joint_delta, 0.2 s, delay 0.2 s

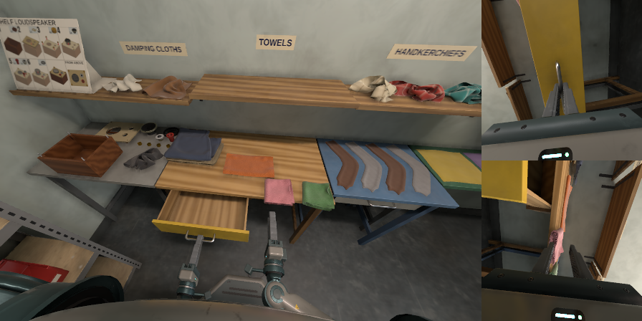R joints -9 26 -63 117 -80 -66 -2, 421 -93 821, 99 -1 -11, 11 0 99, 40. L joints -10 38 -72 97 -92 -75 32, 344 218 694, 100 0 -9, -9 0 -100, 10. Torso joints 764. Base. Camera 131 9 1488, 67 7 -74, 10 -100 0

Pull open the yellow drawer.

R500500500500499500500500 L481502494501484484502490 B500500500
